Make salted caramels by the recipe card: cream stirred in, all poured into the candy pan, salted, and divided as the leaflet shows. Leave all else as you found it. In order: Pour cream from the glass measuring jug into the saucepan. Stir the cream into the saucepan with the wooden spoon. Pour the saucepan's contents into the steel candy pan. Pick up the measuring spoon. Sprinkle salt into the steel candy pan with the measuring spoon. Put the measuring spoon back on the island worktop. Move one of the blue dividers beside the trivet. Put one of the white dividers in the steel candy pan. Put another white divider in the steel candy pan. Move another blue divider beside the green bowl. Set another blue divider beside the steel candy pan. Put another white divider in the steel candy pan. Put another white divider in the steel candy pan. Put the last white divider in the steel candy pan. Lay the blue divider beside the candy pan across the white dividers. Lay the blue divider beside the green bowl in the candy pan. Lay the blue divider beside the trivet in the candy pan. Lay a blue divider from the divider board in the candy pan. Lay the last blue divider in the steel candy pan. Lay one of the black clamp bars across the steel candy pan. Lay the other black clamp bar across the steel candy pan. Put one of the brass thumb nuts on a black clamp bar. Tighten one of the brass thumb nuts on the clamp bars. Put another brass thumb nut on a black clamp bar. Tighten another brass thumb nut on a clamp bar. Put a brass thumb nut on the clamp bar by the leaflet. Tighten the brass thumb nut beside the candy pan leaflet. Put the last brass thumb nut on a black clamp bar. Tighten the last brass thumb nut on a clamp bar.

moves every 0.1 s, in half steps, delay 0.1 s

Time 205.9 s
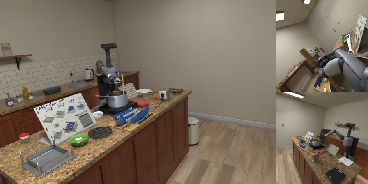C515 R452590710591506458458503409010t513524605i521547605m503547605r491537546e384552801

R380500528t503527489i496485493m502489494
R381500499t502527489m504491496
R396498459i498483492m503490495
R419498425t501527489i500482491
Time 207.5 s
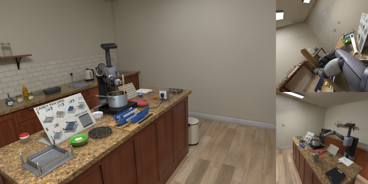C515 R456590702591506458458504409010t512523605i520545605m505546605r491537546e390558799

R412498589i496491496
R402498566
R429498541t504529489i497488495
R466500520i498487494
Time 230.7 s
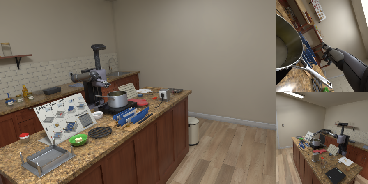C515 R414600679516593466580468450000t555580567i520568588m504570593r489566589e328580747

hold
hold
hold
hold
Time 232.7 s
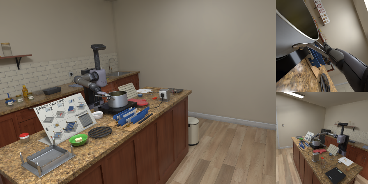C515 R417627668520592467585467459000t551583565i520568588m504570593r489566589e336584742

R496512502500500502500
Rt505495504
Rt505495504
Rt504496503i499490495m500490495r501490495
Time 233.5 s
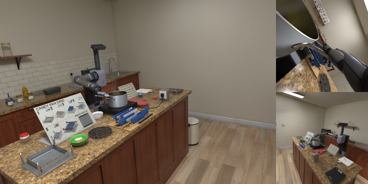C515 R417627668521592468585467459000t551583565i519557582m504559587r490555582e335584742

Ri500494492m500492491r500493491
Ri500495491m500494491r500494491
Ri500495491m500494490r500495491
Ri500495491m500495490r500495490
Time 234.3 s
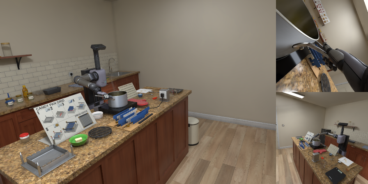C515 R417627668521592468585467459000t552583564i519542562m504542562r490539558e335584742

Rm500500499r500500499
Rm500500498r499500499
Ri500500497m500500498r499500498
Rm500500498
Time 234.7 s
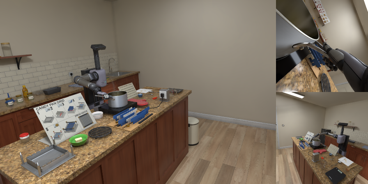C515 R417627668521592468585467459000t552583564i519542563m504542561r490539558e335584742

Ri500499497m500500497r500500497
Rm500500497
Ri500499497m500500497r500500497
Rm500500497
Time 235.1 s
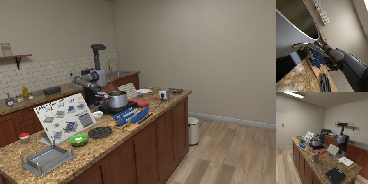C515 R417628668521593468585467459000t552583564i519542561m504541559r490539556e335584742

Ri500499497m500500497
Rm500500497r500500497
Rm500500497
R498506500498500504500i500499497m500500497
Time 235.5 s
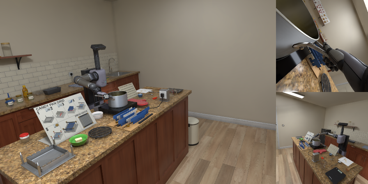C515 R416628668521593469585467459000t552583564i519541561m504541558r490539555e335584742

R500504500500498498500
R504502500503494492500m500500497
R506498501505494488500i500500497m500500497
R508494501505492487500m500500497r500500498
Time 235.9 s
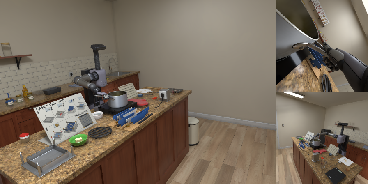C515 R417628668524592471585465460000t552583564i519540560m504540557r490539554e335585742

R508492501505492487500i500500497m500500497r500500498
R510488501506492485500m500500497r500500498
R510486503508492485500i500500497m500500497r500500498
R510484505508492483500m500500497r500500498
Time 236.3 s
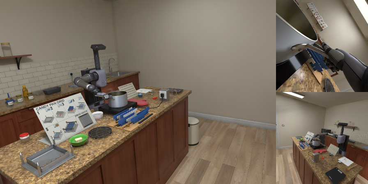C515 R419628668534591476583459463000t554581566i518539559m504539556r490539552e336588742

R507482507508492483500r500500498
R507482507508492483500i501500496m500500497r500501498
R507482507510490483500t499501500r500501498
R506482505512490483500t496502499m500501496r500501498
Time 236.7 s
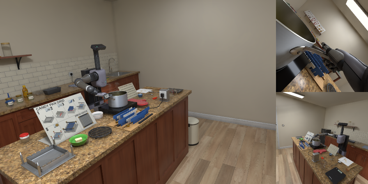C515 R421626669544588482581453465000t554580567i518538560m504538555r490538550e337590741

R505476507512490481500
R503474506514492481500r500501498
R505468509514492481500t497501499
R503460508514492483500t496501499r500501498
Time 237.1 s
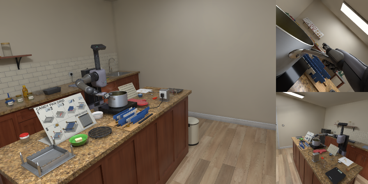C515 R423624669553584488578446468000t550582566i518536562m504536555r490538549e339592741

R499450510513494487500
R491442511513498489500t498501500i501504492r500501498
R470444513513504491500i501504491
R448450517517510492500i501505490
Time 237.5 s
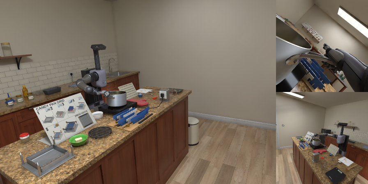C515 R424619669558581491576442470000t546584565i517533564m504535556r490538548e340592741

R430464519517514494500i502505490m501504494r500501498
R422476518517516494500
R419484520515518494500
R421486520515518494500m501504494r500501498
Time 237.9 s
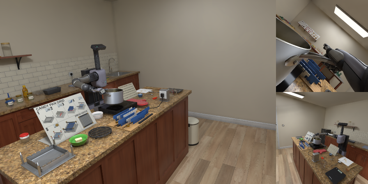C515 R413614670559580487572441464000t546584566i517532563m503534555r490537548e328590744

R421486520515518494500i502505490
R424486518515518494500m501504494
R426486516515516494500r500501497
R432486517515514494500
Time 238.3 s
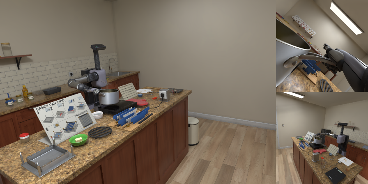C515 R400613672557580481568441456000t546584566i517531562m503533555r489537548e314592750

R450486515515510494500
R468486513515506494500i502506490
hold
hold
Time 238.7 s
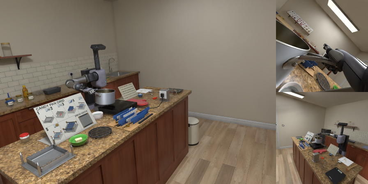C515 R390613673555580477565441451000t546584566i517530562m503533554r489536547e308594755

R497488506517502490500
hold
R497488508519502488500
hold
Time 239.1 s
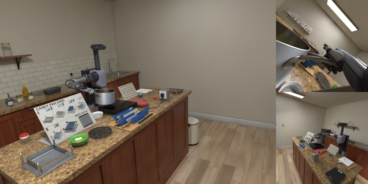C515 R390613673555580478564442450000t546584566i516530562m503533554r489536547e307594755

R497486508517500490500
R497486508
hold
hold
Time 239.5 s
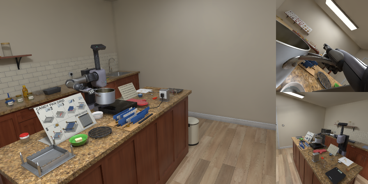C515 R390613673557580479563442448000t546584566i516530562m503533554r489536547e308594755

hold
R497486510
R495486512515500492500
R495486512
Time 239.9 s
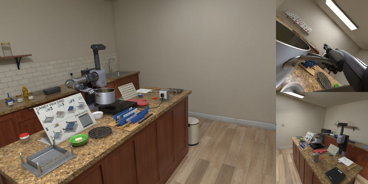C515 R390613673557580480563442448000t546584566i516530562m503533554r489536547e308594755

hold
hold
hold
B499500500
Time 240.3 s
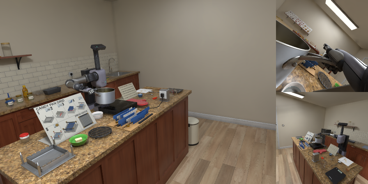C515 R389613674557580480563442448000t546584566i516530562m503533554r489536547e307594755

B493500500
B481499500
B467499500
B455499499
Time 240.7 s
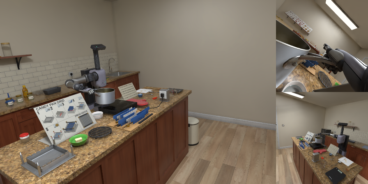C515 R388613675557580480563443448000t546584566i516530562m503533555r489536547e304594757

R486482515 B446498499
B440498500
B438498500
B440498499
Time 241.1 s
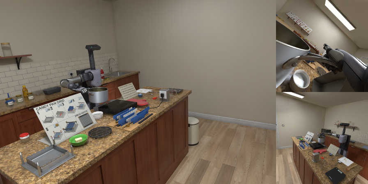C515 R367613688557580480563442448000t546584566i516530562m503533554r489536547e285594770

B445498499
B453499500
B464499500
Ri503506490 B477500500
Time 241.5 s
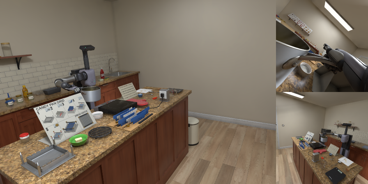C515 R346612702557580480563442448000t546584566i516530562m503533554r489536547e265594783

B491500500
B499497500
Ri502506490 B502492500
B501487500
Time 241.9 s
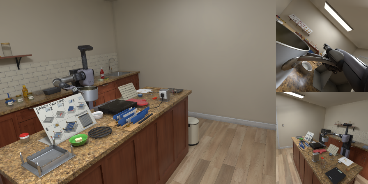C515 R342612705557580480563442448000t546584566i516529561m503533554r489536547e260594786

B500482500
B499477500
B500472500
B500467500
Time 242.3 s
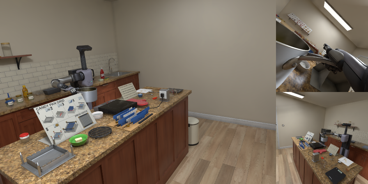C515 R338613698557580480563442448000t546584566i516530562m503533554r489536547e256594780

Rm501505494 B500463501
B500458501
B500454500
Ri503506489 B500449500
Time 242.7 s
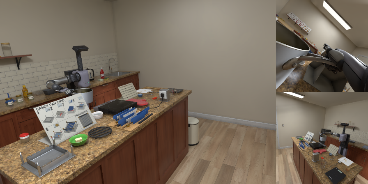C515 R329613685557580480563442448000t546584566i516530562m503533554r489536547e247594766

B500446501
B500442501
B500439500
B500436500
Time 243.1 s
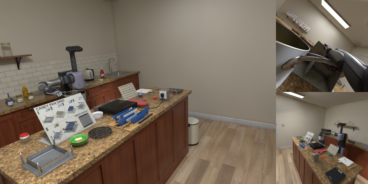C515 R316613666557580480563442448000t546584566i516529561m503532554r489536547e234594747

B500434501
B500431501
B500429501
B500428501
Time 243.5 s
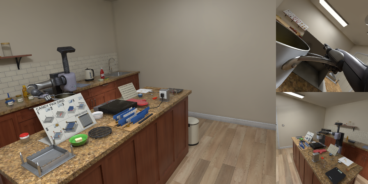C515 R300613643557580480563442448000t546584566i516529561m503532554r489536547e217594724

B500427501
B500426500
B500425500
B500425501
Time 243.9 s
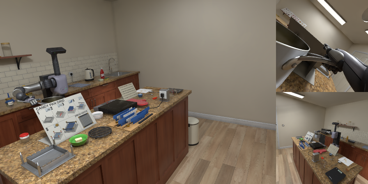C515 R282613617557580480563442448000t546584566i516529561m503532554r489536547e199594697

B500426501
B500427501
B500427501
B500428501
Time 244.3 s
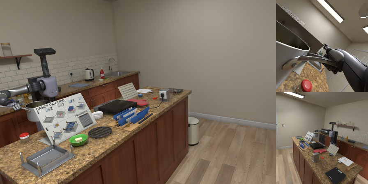C515 R264613590557580480563442448000t546584566i516529562m503532554r489536547e181594671

B500430500
B500433500
B500436501
B500438501
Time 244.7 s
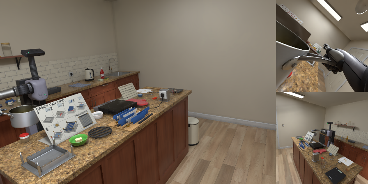C515 R246613565557580481563442448000t546584566i516529562m503532554r489536547e164594646

B500441501
B500444500
B500448500
B500452500
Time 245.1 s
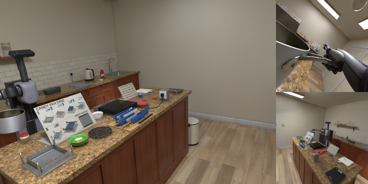C515 R232613544557580481563442449000t546584566i516529562m503532554r489536547e149594624

B500456501
B500461501
B500466500
B500470500
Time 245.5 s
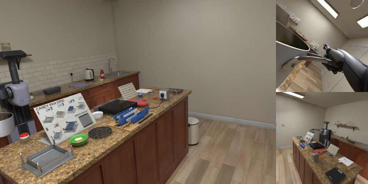C515 R221613528557580481563442449000t546584566i516529561m503532554r489536547e138594608

B500475500
B500480500
B500485500
B500490501
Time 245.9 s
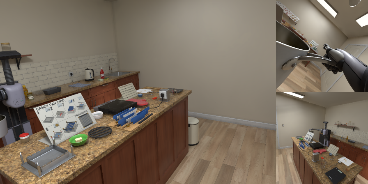C515 R215613518557580481563442449000t546584566i516529562m503532554r489536547e132594599

hold
B500496502
R499486510 B499490505
B498481510
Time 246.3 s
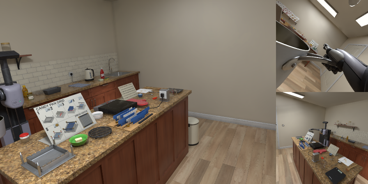C515 R214613516557580481564442449000t546584566i516529562m503532554r489536547e130594596

B497471515
B497463519
B496456523
B496449526
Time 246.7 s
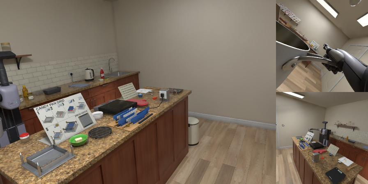C515 R214613509558580483566442452000t546584566i516529561m503532554r489536547e127594585

B495443529
B495439532
B495435535
R495488506513500493500 B495432536
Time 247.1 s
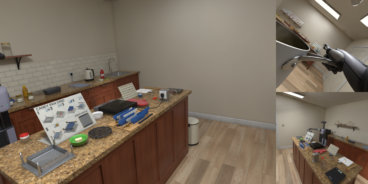C515 R215613493559580489570442458000t546584566i516529562m503532554r489536547e122594562

B495430536
B495430536
B494431536
B494433535
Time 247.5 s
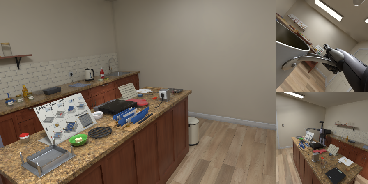C515 R219613474560580495574442466000t546584566i516529562m503532554r489536547e119594532

R497486510 B495436534
B496440532
B496446529
B496452525
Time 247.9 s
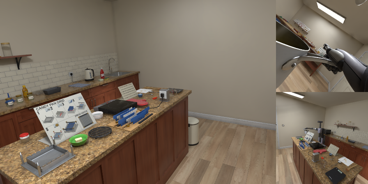C515 R224613457561580501577442474000t546584566i516529561m503532554r489536547e119594504

B496459521
B497467517
B497475513
B498484509
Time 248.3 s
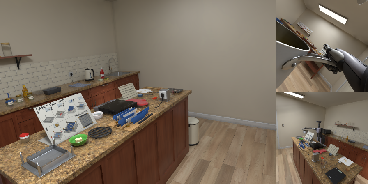C515 R228613446560580505578442479000t546584566i516529562m503532554r489536547e120594486

B499492504
B500494504
B500488511
B499477521
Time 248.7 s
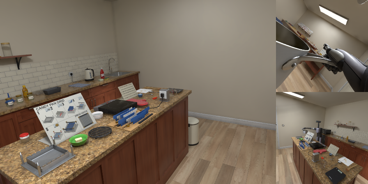C515 R230613443560579506579442481000t546584566i516529562m503532554r489536547e120594481

B499465530
B499455538
B499447545
B499441551
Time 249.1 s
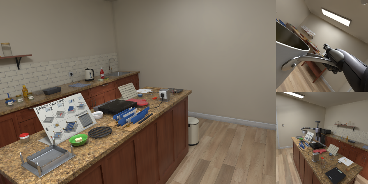C515 R239613439559580511580442487000t546584566i516529561m503532554r489536547e128594467

B499437555
B499434557
R496488504516502500500 B500433557
B500434556
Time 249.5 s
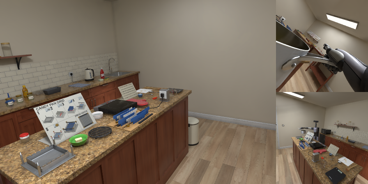C515 R259613433557580521581442500000t546584566i516529561m503532554r489536547e144594443

B499437554
B499442551
B499449545
B499457537
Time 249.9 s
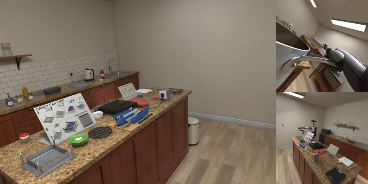C515 R279613429553579530580441513000t546584566i516529562m503532554r489536547e164594420

B499466529
R489486505 B500477520
B500488511
B501494505
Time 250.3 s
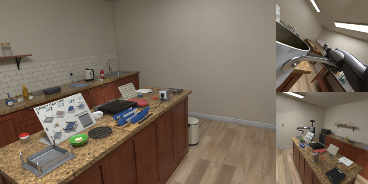C515 R291613429550579535578441520000t546584566i516529562m503532554r489536547e177594410

B503489506
B507478513
R497492492515500510500 B511466520
B515456525
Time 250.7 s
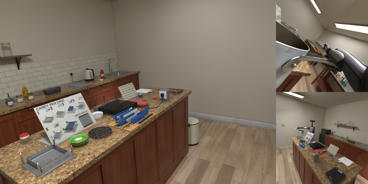C515 R295612430550579536577441523000t546584566i516529561m503532554r489536547e182594406

R502494496513500507500 B518448529
R498490504 B520442533
B521440535
B522440535
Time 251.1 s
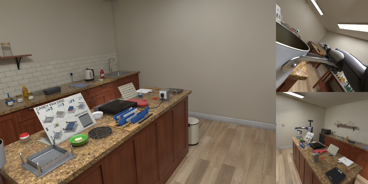C515 R317613425546579540576442529000t546584566i516529562m503532554r489536547e206594394

B521443533
B519448531
B516455527
B512464521
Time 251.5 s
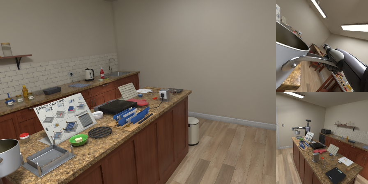C515 R342613425541580544572442537000t546584566i516529562m503532554r489536547e234594382

B508474515
R486482501513500509500 B504486508
hold
hold
